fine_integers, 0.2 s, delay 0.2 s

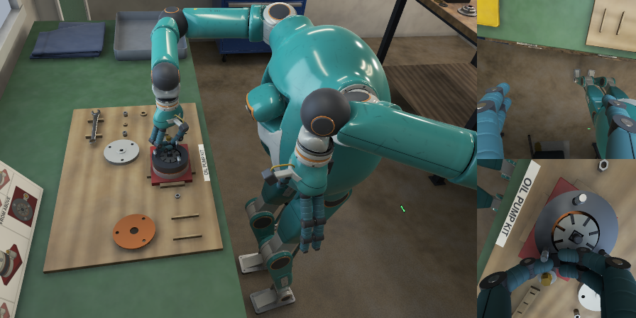R 412 -45 70, 0 1 -100, 87 49 1, 6, tips 0 -13 130, 12 10 131, -12 10 131. L 233 399 265, 1 0 -100, 0 -100 0, 126, tips 0 75 145, 12 -74 147, -12 -74 147. Base. Camera 498 779 822, -25 -67 -69, -96 28 7
41193,-4468,7031,-15861,-27081,-130,567,0,-1278,12996,1151,1001,13119,-1151,998,13133,23293,39891,26484,-31382,6,-164,12610,0,7514,14545,1152,-7405,14655,-1152,-7405,14655,0,0,0

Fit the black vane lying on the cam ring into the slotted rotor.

41187,-4480,7284,-15860,-27080,-122,0,0,-957,12727,1151,604,12882,-1151,602,12896,23306,39887,26488,-31383,7,-163,12610,0,7515,14544,1151,-7405,14655,-1152,-7405,14655,1,5,0
